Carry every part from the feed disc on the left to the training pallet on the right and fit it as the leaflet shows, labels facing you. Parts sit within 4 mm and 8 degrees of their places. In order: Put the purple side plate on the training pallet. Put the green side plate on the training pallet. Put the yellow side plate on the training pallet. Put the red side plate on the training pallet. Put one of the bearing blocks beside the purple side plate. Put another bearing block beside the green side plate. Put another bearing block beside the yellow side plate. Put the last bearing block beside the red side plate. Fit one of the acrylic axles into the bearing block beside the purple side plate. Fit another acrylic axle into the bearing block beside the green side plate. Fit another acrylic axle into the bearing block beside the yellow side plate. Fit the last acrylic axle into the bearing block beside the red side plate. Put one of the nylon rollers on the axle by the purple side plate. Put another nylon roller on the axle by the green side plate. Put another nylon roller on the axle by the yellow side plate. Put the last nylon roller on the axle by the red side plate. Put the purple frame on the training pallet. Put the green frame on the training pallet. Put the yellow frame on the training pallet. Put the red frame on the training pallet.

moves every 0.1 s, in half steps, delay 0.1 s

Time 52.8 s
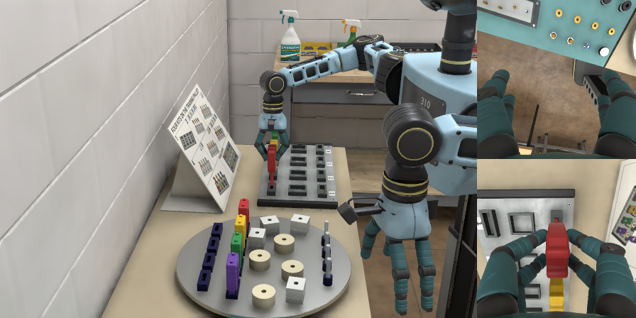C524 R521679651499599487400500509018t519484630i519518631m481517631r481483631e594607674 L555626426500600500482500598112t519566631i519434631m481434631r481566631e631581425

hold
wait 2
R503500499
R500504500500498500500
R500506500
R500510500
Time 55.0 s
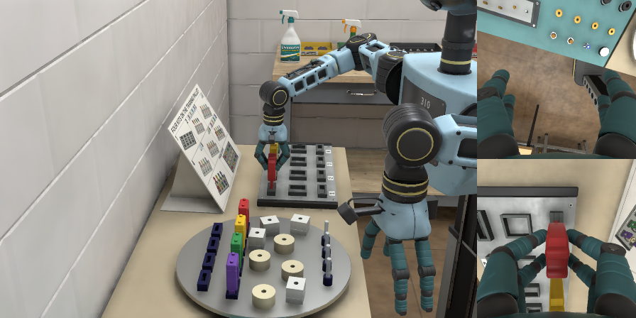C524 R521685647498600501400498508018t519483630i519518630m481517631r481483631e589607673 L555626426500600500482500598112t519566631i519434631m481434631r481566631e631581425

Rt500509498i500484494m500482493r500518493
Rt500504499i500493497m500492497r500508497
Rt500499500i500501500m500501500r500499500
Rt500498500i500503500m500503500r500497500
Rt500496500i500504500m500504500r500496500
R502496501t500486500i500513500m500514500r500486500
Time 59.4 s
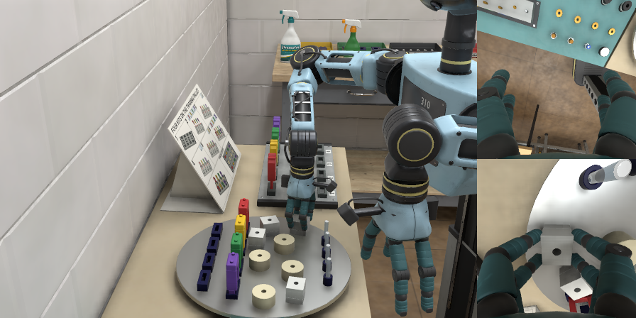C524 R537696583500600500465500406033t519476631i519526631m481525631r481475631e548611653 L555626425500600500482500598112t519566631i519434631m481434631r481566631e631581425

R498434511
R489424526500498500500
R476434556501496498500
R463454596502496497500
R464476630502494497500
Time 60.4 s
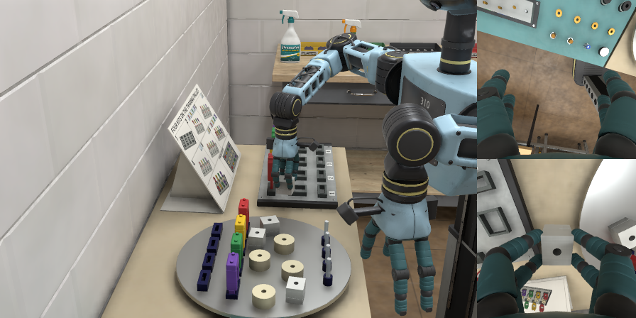C524 R529682617502600500471501404032t519477631i519525631m481525631r481476631e578606671 L555626426500600501482500598112t519566631i519434631m481434631r481566631e631581425

R564508661505490496500e646510503
R574508658503492495500e639504492
R578508655504492498500e627498481
R579508657505492496500e611492477
R578508655505492496500e590492475
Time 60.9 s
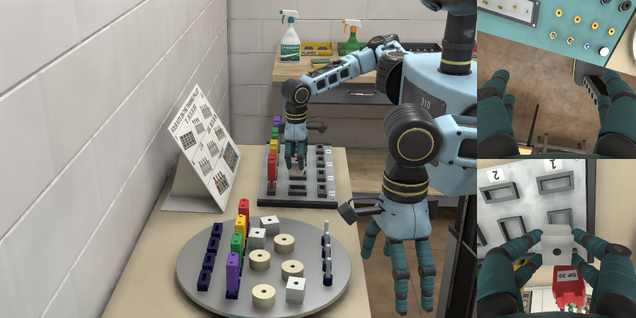C524 R541684651504600502477503403032t519477631i519525631m481525631r481476631e608607673 L556626426500600501482500598112t519566631i519434631m481434631r481566631e631582425

R574508658505492496500e566492478
R564508661505492496500e546496483
R552508667505490496500e513498495
R534508669505490496500e487500505
R515506673505492496500e458506515
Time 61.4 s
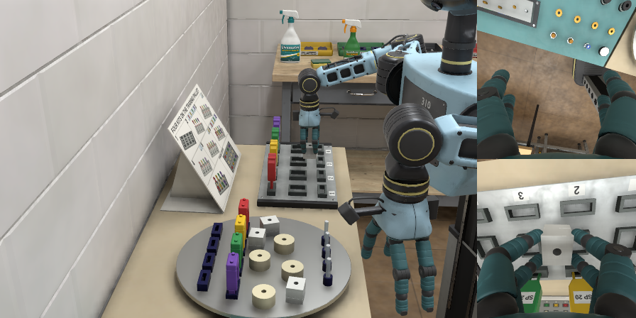C524 R554685684506600504484505401032t519477631i519525631m481525631r481476631e622606669 L556626426500600501482500598112t519566631i519434631m481434631r481566631e631582425

R493510665505492496500e425512524
R472516653505492496500
R463528625
R464538592506496499500
R474534560507496500500
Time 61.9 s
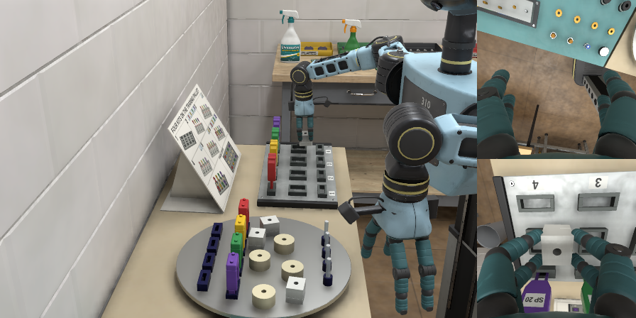C524 R552689717508600504489505401032t519477631i519525631m481525631r481476631e606608673 L556626426500600500482500598112t519566631i519434631m481434631r481566631e631582425

R486520531
hold
hold
hold
hold
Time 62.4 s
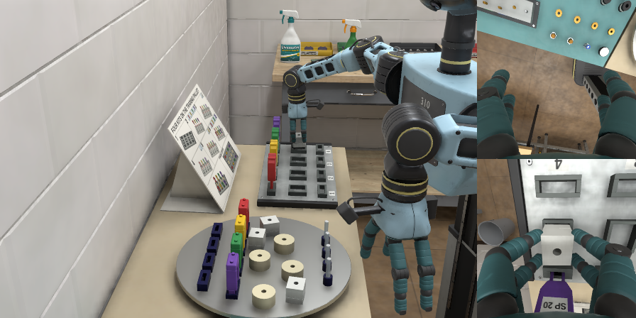C524 R548694725508599507491508401032t519477631i519525631m481525631r481476631e596609674 L555626426500600500482500598112t519566631i519434631m481434631r481566631e631582425

hold
R502500501500498500500
R502502501500496500500
R503506499
R503508499
R499506497
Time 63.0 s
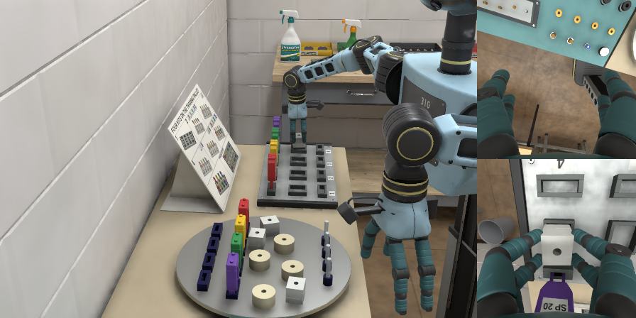C524 R548695725508599508493508401032t519477631i519525631m481525631r481476631e595609674 L555626426500600500482500598112t519566631i519434631m481434631r481566631e631582425

R495504494
R493502493499498502500
R498504496498498503500
R504504501494500505500
R507508505492500509500
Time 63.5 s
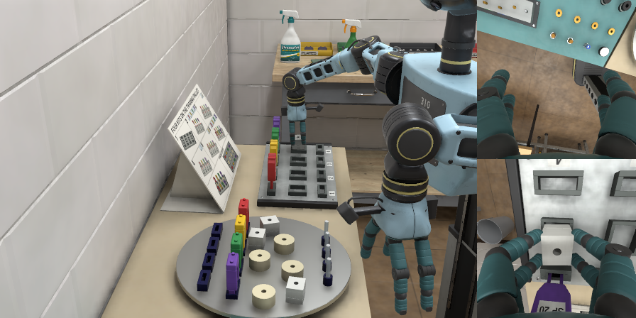C524 R547696724508599507494508401032t519477631i519525631m481525631r481476631e594609674 L555626426500600500482500598112t519566631i519434631m481434631r481566631e631582425

R507510505492500509500
R507510505490500510500
R507510505492500509500
R505510503
R503508502
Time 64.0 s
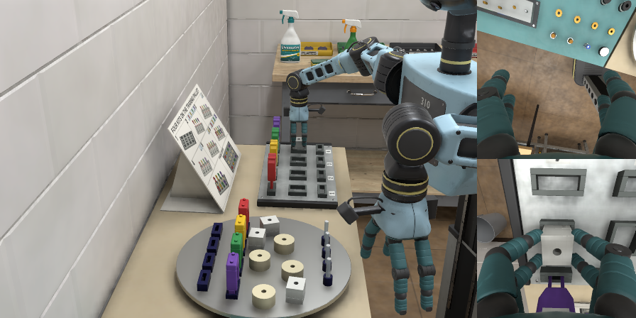C524 R548698725502600500493501400032t519477631i519525631m481525631r481476631e593610674 L555626426500600500482500598112t519566631i519434631m481434631r481566631e631582425

R503504499
R503502499
hold
hold
hold
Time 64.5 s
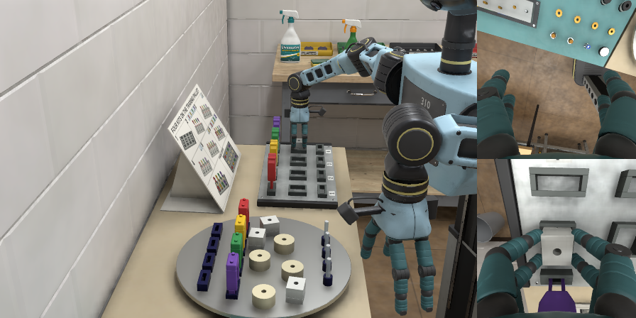C524 R548700725500600500493500400032t519477631i519525631m481524631r481476631e592611673 L556626426500600500482500598112t519566631i519434631m481434631r481566631e631582425

Rt500508498i500486496m500486496r500512497
R503498499t500502499i500497499m500497499r500503499
Rt500498500i500502500m500502500r500498500
R501496498t500497500i500503500m500503500r500497500
R501480498t500493500i500506500m500506500r500494500e505490503
R501456498t500487500i500512500m500512500r500488500
R499420494t500490500i500508500m500509500r500491500
